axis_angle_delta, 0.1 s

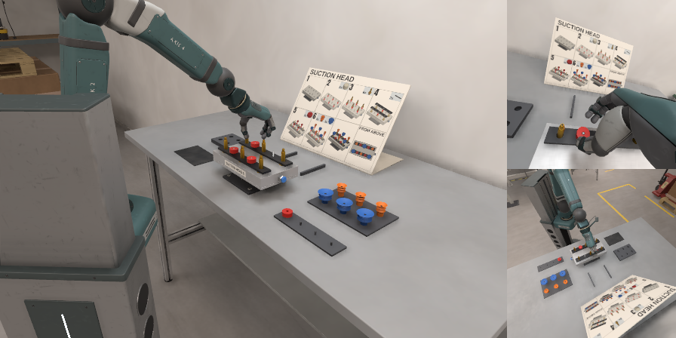R 416 -341 130, 36 10 -93, 28 -96 0, 37, tips 15 21 124, 24 72 125, 7 73 125. Base. Camera -639 -385 511, 90 4 -43, 4 -100 -1

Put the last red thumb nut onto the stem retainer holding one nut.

position: -0.2 -0.1 2.4; rotation: 0.64 0.70 0.31 0.1; gripper: 3.7; thumb: 0.0 0.0 0.0; index: 0.0 0.0 0.0; middle: 0.0 0.0 0.0
base: 0.0 0.0 0.0
